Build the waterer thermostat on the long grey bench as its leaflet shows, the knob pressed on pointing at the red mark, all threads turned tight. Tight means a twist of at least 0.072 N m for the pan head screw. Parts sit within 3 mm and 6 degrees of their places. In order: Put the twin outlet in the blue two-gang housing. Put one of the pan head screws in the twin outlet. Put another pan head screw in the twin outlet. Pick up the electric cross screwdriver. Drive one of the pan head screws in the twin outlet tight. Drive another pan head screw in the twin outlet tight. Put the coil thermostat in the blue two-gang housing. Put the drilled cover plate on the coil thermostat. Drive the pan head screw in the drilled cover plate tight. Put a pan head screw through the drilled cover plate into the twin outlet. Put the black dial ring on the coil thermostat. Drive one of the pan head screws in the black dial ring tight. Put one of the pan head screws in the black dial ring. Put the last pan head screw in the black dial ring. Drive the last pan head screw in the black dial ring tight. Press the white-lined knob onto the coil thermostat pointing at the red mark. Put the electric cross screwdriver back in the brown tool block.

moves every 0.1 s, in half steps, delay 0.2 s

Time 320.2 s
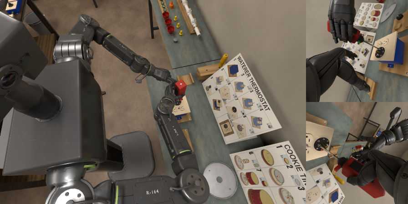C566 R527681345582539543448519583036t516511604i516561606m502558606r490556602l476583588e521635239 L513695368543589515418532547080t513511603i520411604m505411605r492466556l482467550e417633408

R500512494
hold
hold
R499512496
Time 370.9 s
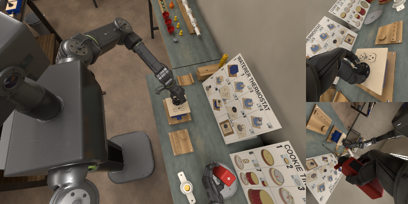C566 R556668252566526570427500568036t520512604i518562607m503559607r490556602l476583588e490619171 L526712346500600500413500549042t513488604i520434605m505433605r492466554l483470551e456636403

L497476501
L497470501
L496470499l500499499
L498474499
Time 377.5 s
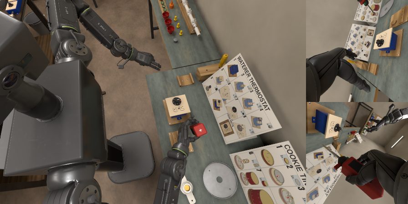C566 R540665293588526539460500591036t520512604i518562607m503559607r490556602l476583588e487649185 L491678382536590526412523542080t513511603i520411604m505410605r492466555l482467550e405595411

B508514550
B510518561
B511520569
B511521573
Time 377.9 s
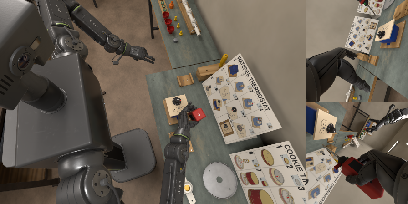C566 R540665312583526550449500586036t520512604i518562607m503559607r490556602l476583588e498649196 L480678395532590530408523531080t513511603i520411604m505410605r492466555l482467550e394596413

B511522575
B511521573
B510520567
B509517559
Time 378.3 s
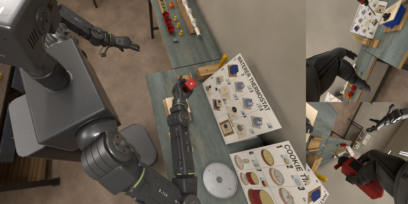C566 R535665343572526564434500575036t520512604i518562607m503559607r490556602l476583588e517649223 L460678413526590535404523514080t513511603i520411604m505410605r492466555l482467550e370595414

B508514548
B506510535
B503506521
hold
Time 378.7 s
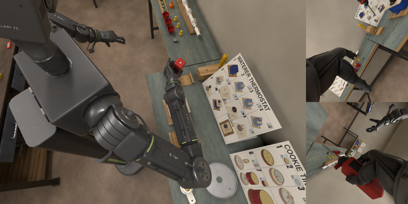C566 R523665372559526577421500561036t520512604i518562607m503559607r490556602l476583588e529649249 L437678426519590539403523495080t513511603i520411604m505410605r492466555l482467550e350595410

hold
hold
hold
hold
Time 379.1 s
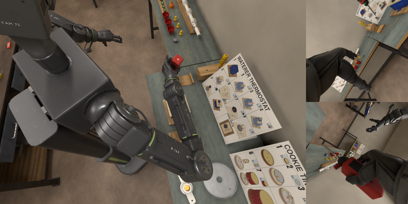C566 R521665375557526578419500559036t520512604i518562607m503559607r490556602l476583588e530649254 L434678427518590540403523493080t513511603i520411604m505410605r492466555l482467550e346595409

hold
hold
hold
hold
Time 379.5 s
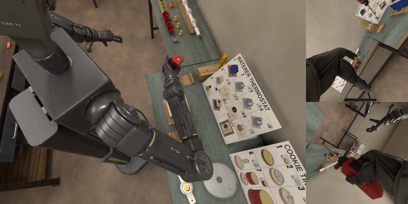C566 R522665375557526578419500559036t520512604i518562607m503559607r490556602l476583588e530649254 L434678427518590540403523493080t513511603i520411604m505410605r492466555l482467550e346596409

hold
hold
hold
hold
hold
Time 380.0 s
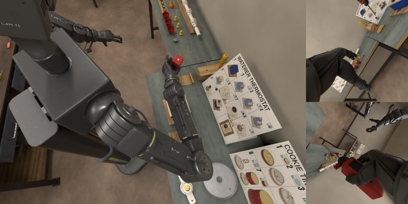C566 R522665375557526578419500559036t520512604i518562607m503559607r490556602l476583588e530649254 L434678427518590540403523493080t513511603i520411604m505410605r492466555l482467550e346596409

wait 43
R506500502498502499500
R517502507498506499500
R536506518494514500500
R555510530492522499500
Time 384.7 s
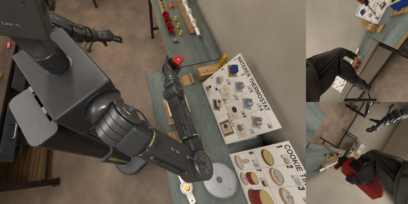C566 R522665375557526578419500559036t520512604i518562607m503559607r490556602l476583588e530649255 L434678427518590540403523493080t513511603i520411604m505410605r492466555l482467550e346596409

R575514541490528499500
R589516550488532498500
R597518552485536500500
R600518555485538500500
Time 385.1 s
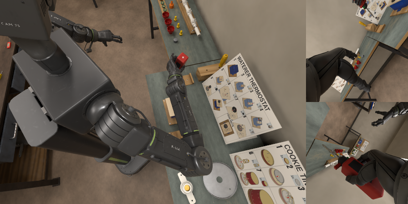C566 R528667378563528572424502565036t520512604i518562607m503559607r490556602l476583588e531651260 L434678427518590540403523493080t513511603i520411604m505410605r492466555l482467550e346596409

R600520555485538500500
R600520555485538500500
R600520555484538499500
R600518555484538499500
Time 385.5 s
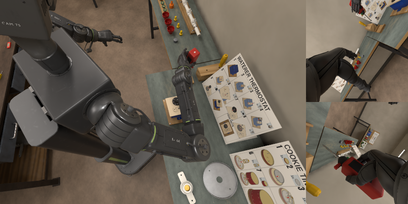C566 R546671388577533555440509579036t520512604i518562607m503559607r490556602l476583588e532654272 L434678427518590540403523493080t513511603i520411604m505410605r492466555l482467550e346595409

R602518556484538499500
R602518556486538498500
R600520555486538498500
R593522551486536498500
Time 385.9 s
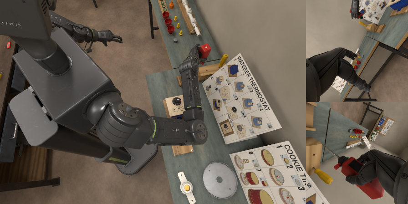C566 R563675396586537535457516589036t520512604i518562607m503559607r490556602l476583588e531654287 L434678427518590540403523493080t513511603i520411604m505410605r492466555l482467550e346595409

R566524536490526499500
R538524519
R515524505
R504522499500502500500
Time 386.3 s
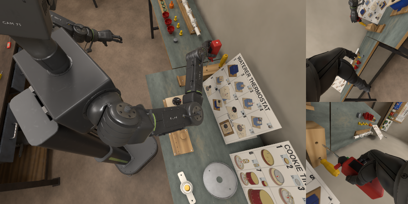C566 R577678404591538516474523594036t520512604i518562607m503559607r490556602l476583588e529652304 L434678427518590540403523493080t513511603i520411604m505410605r492466555l482467550e346595409

R499518496
R499512497
R499506497
hold
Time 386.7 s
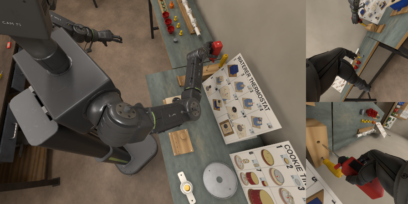C566 R581683405592538512478524594036t520512604i518562607m503559607r490556602l476583588e528652307 L434678427518590540403523493080t513511603i520411604m505410605r492466555l482467550e346595409

hold
hold
hold
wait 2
R499496496
